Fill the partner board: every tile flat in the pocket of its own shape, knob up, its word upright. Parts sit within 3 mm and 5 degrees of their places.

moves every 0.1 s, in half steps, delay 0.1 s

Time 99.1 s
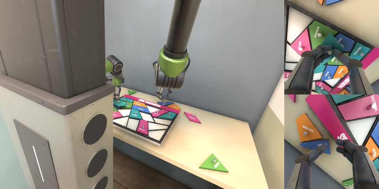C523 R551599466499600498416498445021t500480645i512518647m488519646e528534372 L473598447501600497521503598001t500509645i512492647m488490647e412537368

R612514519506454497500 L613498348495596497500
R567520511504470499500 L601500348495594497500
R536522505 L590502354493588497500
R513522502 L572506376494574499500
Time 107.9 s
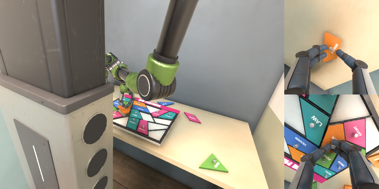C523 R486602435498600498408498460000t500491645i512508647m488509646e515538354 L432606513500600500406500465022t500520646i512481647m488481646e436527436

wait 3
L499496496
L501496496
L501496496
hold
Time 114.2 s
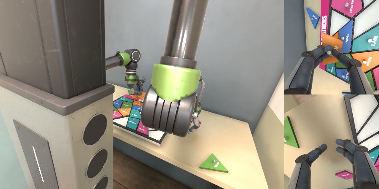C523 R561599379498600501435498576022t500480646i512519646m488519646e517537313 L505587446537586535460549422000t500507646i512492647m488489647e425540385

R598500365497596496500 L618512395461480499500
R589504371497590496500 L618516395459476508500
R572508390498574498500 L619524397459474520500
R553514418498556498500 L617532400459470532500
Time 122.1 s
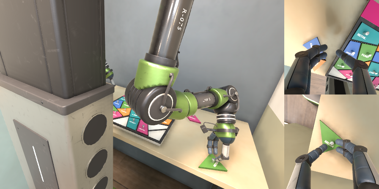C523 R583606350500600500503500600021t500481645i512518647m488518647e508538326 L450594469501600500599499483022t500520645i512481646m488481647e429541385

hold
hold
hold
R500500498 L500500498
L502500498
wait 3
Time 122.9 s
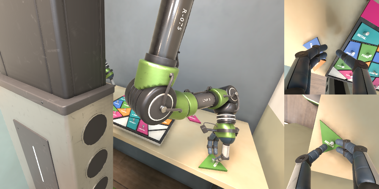C523 R583606350500600500503500600021t500481645i512518647m488518647e508538326 L450594469500600500599500483022t500520645i512481646m488481647e429541385

R500512498t500504500i500495500m500496500
R502524498t500505500i500494500m500495500
R501530496t500505500m500495500
R499528496t500505500i500494500m500495500
R500520498t500505500i500494500m500495500
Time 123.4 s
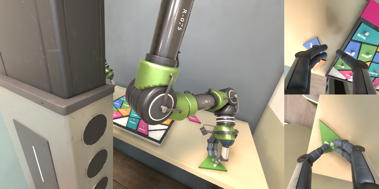C523 R583608350500600500503500600012t500485645i512513647m488514647e509538326 L450594469500600500599500483022t500520645i512481646m488481647e429541385

R500512498t500505500i500494500m500495500
R500506498t500505500i500494500m500495500
Rt500501500m500495500
Rt500503499i500498499m500498499
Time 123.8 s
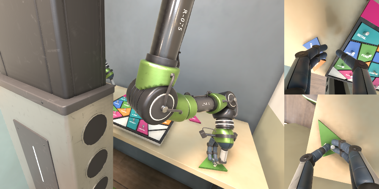C523 R583611350500600500503500600002t500490646i512508647m488510647e509539326 L450594469500600500599500483022t500520645i512481646m488481647e429541385

Rt500503498i500498498
Rt500505498i500496498m500497498
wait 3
R500490500
R500480500
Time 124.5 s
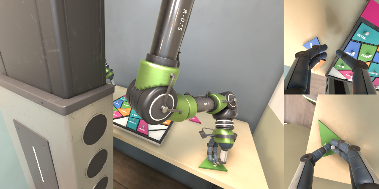C523 R583611350500600500503500600000t500491645i512506647m488509647e509539326 L450594469500600500599500483022t500520645i512481646m488481647e429541385

R500464498
R498456498
R498464498500500502500
R498478498
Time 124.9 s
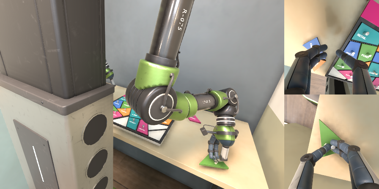C523 R583607350501600500503500600000t500491645i512505646m488509647e508538326 L450594469500600500599500483022t500520645i512481646m488481647e429541385

hold
hold
hold
R500488500 L498510498500506500500
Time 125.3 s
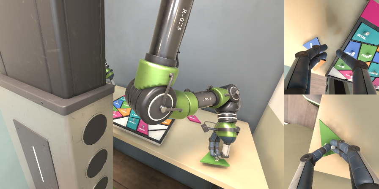C523 R583604350500600500503500600000t500491645i512505646m488509647e508538326 L450594469500600500599500483022t500520645i512481646m488481647e429541385

R503476506500498498500 L495520497504516499500
R511456524504494487500 L489524494518542499500
R520444551507490474500 L482518491535568499500
R532446592512484469500 L475506487550594505500
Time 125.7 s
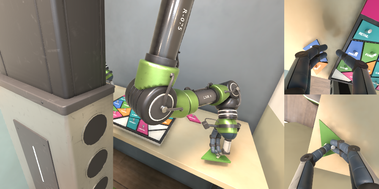C523 R584600352503600501502499600000t500491645i512505646m488509647e508538326 L449597468501600505596501470022t500520645i512481646m488481647e429541385

R539460627517480470500 L471494485559610511500
R537472656518478478500 L470488483557620521500
R527480670519478482500 L471488485550624535500
R511482679522480486500 L471492487538626548500
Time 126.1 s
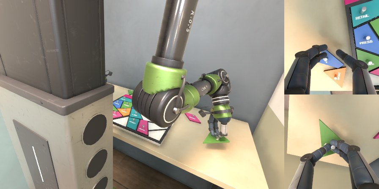C523 R590594372518598510490492599000t500491645i512505646m488509647e513539325 L444597467506594534562523425022t500520645i512481646m488481647e429540376

R495484682524482487500 L469494490527624556500
R474484680527488491500 L467498490518624560500
R459484677527492495500 L467498490508622564500
R442486672531498500500 L467500490500624563500
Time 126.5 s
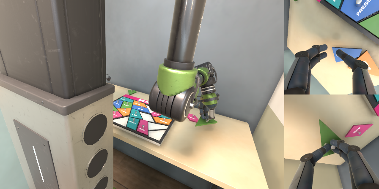C523 R589591402524594523481481596000t500491645i512505646m488509647e524541333 L440596466507589544491545411022t500520645i512481646m488481647e427539371

R431486666532502506500 L468502492490624563500
R414488655533510512500 L468506494477624558500
R402488645534518518500 L471512496463620550500
R391490629532528526500 L473522499446604535500
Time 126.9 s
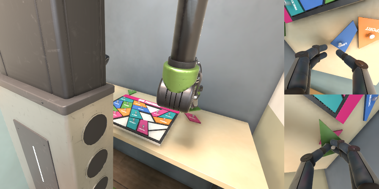C523 R578589429522590538483465592000t500491645i512505646m488509647e529540343 L435597465504594535424526440022t500520645i512481646m488481647e425539371

R383492612529536533500 L478530500435582523500
R381494588524546540500 L486532501445552513500
R381496568521554547500 L491530498467528507500
R386500543514562552500 L497526496
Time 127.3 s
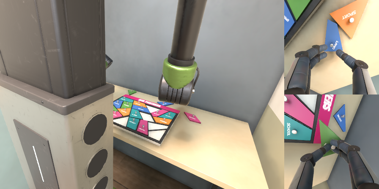C523 R559588447516586548509450586000t500491645i512505646m488509647e530539352 L431602464501600503403501475022t500520645i512481646m488481647e427540382

R390502523507570558500 L499520494
R397510504495578558500 L501514496
R403518492483586558500 L502510498
R415530484463590552500
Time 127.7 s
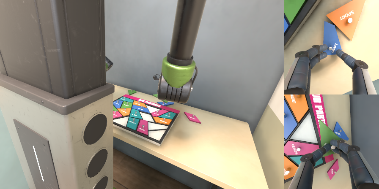C523 R542589452509588546555457572000t500491645i512505646m488509647e530539354 L431605464500600500402500478022t500520645i512481646m488481647e428540384

R427542480448590545500
R443552481437578531500
R460556483434560519500
R476544490451538510500
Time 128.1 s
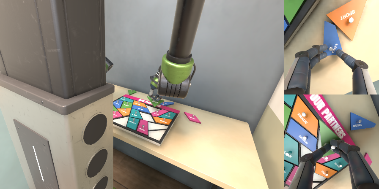C523 R530596449504599516590489543000t500491645i512505646m488509647e530537360 L431606464500600500402500478022t500520645i512481646m488481647e428541385

R489530494
R495518495
R499512494
R501508496
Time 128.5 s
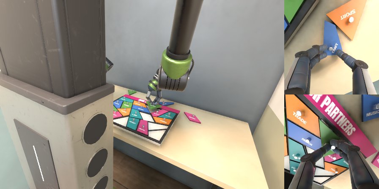C523 R528601448502600499594499533000t500491645i512505646m488509647e531534369 L431606464500600500402500478022t500520645i512481646m488481647e428540384

hold
hold
R500500500
hold
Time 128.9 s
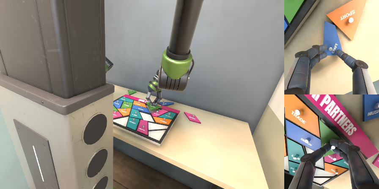C523 R528602447502600499594499533000t500491645i512505646m488509647e531534369 L431606464500600500402500478022t500520645i512481646m488481647e428540384

hold
hold
R500504498 L500510498t500496500i500503500m500504500
R502510498 L500522498502500500500t500495500i500504500m500505500
R502516498502500500500 L500528500m500505500
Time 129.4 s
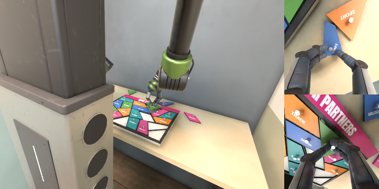C523 R528603448502600499594499533000t500491645i512505646m488509647e531534369 L431607464500600500402500478019t500518645i512482646m488483647e428540384

R502516498 L500526500t500495500i500504500m500505500
R500514498 L500518498t500495500i500504500m500505500
R500512498 L500512498t500495500i500504500m500505500
R500510500 Lt500495500i500504500m500505500
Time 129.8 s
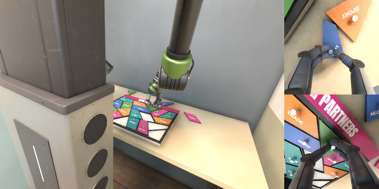C523 R528605448502600500594498533000t500491645i512505646m488509647e531534369 L431611464500600500402500478008t500512645i512487646m488488647e428541385

R500508500 Lt500495500i500504500m500505500
Lt500499500i500504500m500506500
R497504496 Lt500498499i500501500m500502499
Lt500497498i500501499m500502498
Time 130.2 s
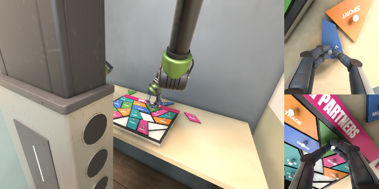C523 R528607448502600500594498533000t500491645i512505646m488509647e531534370 L431611464500600500402500478002t500510646i512489647m488493647e428541385

R499502494 Lt500495498i500502499m500503498
R503500495 Li500503499m500503499
R504502497 L500496498
L500488498
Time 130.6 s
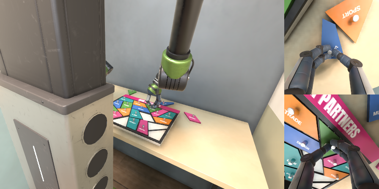C523 R528607447502600500594498533000t500491645i512505646m488509647e531534369 L431611464500600500402500478000t500508645i512489647m488493646e428541385

R500500500 L500478498
L500464498
L500456498
R500500498 L502464500
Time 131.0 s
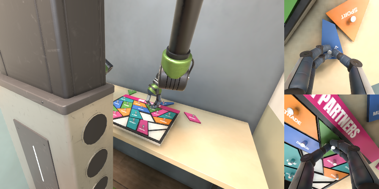C523 R528607448502600500594498533000t500491645i512504646m488509647e531534370 L431608464500600501402500478000t500508645i512489647m488494646e428540384

L500478498
hold
L500496498
hold
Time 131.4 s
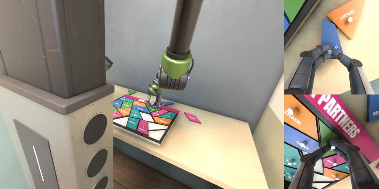C523 R528607448502600500594498533000t500491645i512504646m488509647e531534369 L431604464500600500402500478000t500508645i512489647m488494646e428540384

hold
Rt500502499i500500499m500498499 L502488498
Rt500497500i500506500m500502500 L507474497504498499500
R500498498t500491500i500512500m500507500 L522448490526492497500
R500494498t500490500i500513501m500509500 L545428479547486491500
R500482498t500490501i500512501m500509500 L579426466559476480500
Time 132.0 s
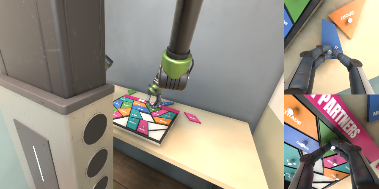C523 R528607448502600500594498533004t500489645i512508646m488511647e531534369 L432601464500600504403501477000t500508645i512489647m488494646e427540382

R503468495i500506500m500505500 L612436456555470469500
R515458495500504502500t500498500i500502500m500502500 L638456447541468457500
R535458491500510502500 L651470440523470453500
R573468486500522502500t500501500 L658482432507474450500
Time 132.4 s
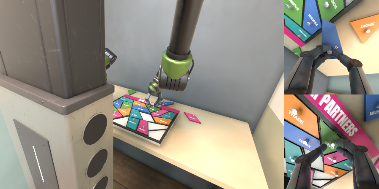C523 R528603447502600500594498533023t500479646i512519646m488519647e531535369 L448590459510593534409522466000t500508645i512489647m488494646e419538369

R610480479500532500500 L659488426494476448500
R643490470500540500500 L657492416484480450500
R661496467500546500500 L655494407475480454500
R670498465500548502500 L650496399468480459500
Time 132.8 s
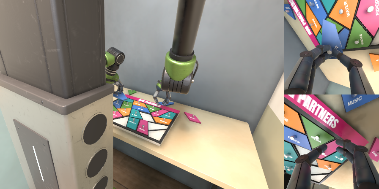C523 R543599445501600500598499519022t500480646i512519646m488519647e535535366 L473588448529587539424546455000t500508645i512489647m488494646e413537370

R672500464500548500500 L644498392461476465500
R670500465500548500500 L637502386456472472500
R661504467500544500500 L630506383451466479500
R635508472500536500500 L623512380447460490500
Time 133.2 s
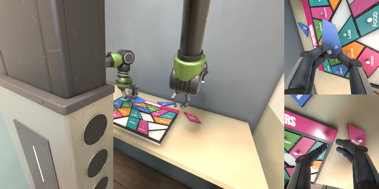C523 R571599439499600500600501492022t500480646i512519646m488519647e544534365 L497587432542586528441550437000t500508645i512489647m488494646e414539378

R602516478502526500500 L615518382445452502500
R562520486502516498500 L608528387447446523500
R531524492 L596538396453444540500
R511522496500504498500 L577550416464452554500
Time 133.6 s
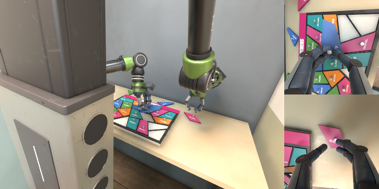C523 R590602436499600501597501475022t500480646i512519646m488519647e552532366 L516590413537592514461530413000t500508645i512489647m488494646e423540386

R502520498 L558554440475462558500
R498514498 L534544465486478543500
R496508499 L517528482492488524500
R496504499 L503516493
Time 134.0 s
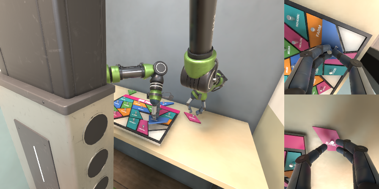C523 R592605435499600500596501473022t500480646i512519646m488519647e553531367 L527599402507600504478505403000t500508645i512489647m488494646e443539392

L497510496
L498508498
hold
hold
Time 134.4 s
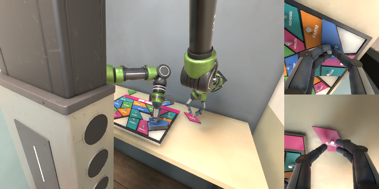C523 R591606435499600500596501473022t500480646i512519646m488519647e553531367 L527601401503600503480503402000t500508645i512489647m488494646e446539393

hold
hold
hold
hold
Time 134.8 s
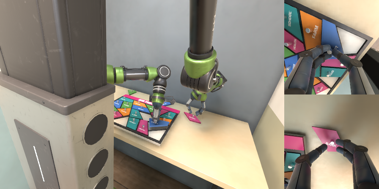C523 R591606435499600500596501473022t500480646i512519646m488519647e553531367 L527602401503600503480503402000t500508645i512489647m488494646e446539393

hold
L496500501
R496498499
hold
L496498499
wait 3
R498508500t500505500i500496500m500496500 L498506498
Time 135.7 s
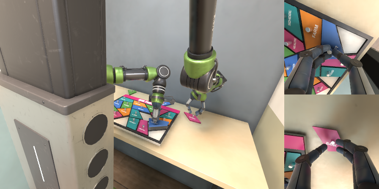C523 R591606435499600500596501473022t500480646i512519646m488519647e553531367 L527602401503600503480503402000t500508645i512489647m488494646e446539393

R500520502500500498500t500506500i500495500m500495500 L498512498
R500526502t500506500 L498518500
R500524502t500506500i500495500m500495500 L498518500502500500500
R498516500t500506500i500495500m500495500 L498516500
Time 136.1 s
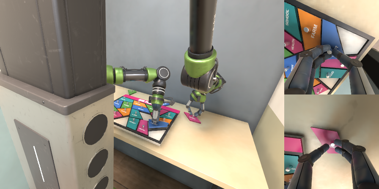C523 R591609436500600500596500473012t500486646i512514647m488515647e553531367 L527604401503600503479503402000t500508645i512489647m488494646e446539393

R498510500t500506500i500495500m500495500 L498514498
R498504498t500506500i500495500m500495500 L498510498
Rt500501500i500495500m500495500 L498508500
Ri500500499m500494500 L496506501
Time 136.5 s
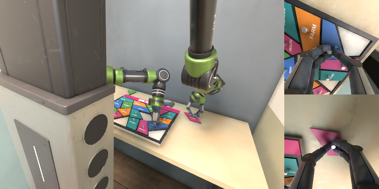C523 R591611436500600500596500473002t500491646i512510647m488510647e554530368 L527606401503600503479504402000t500508645i512489647m488494646e446539393

Rt500503498i500498499m500498499 L496504499
Rt500506498i500497499m500498499 L497504496
hold
L500502498
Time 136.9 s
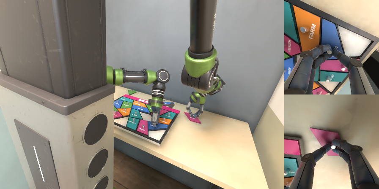C523 R591611436500600500596500473000t500492646i512509647m488509647e554530368 L527607401503600503480504402000t500508645i512489647m488494646e446539393

R498496498m500498499 L502500500
R498488498 L500500500
R498478500
R498464500
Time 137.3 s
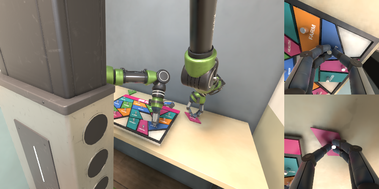C523 R591611436500600500596500473000t500493646i512509647m488510647e554531368 L527607401503600503480504402000t500508645i512489647m488494646e446539393

R498456500
R498462498
hold
hold
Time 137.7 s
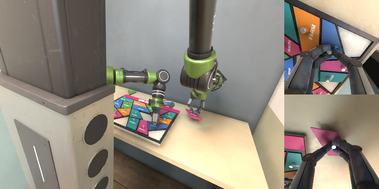C523 R591605436500600500596500473000t500493646i512509647m488510647e553531367 L527607401503600503480504402000t500508645i512489647m488494646e446539393

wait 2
Lt500499499i500502499m500500499
Lt500504500i500498499m500495500
Lt500510501i500494500m500490501
Lt500511501i500493500m500488501
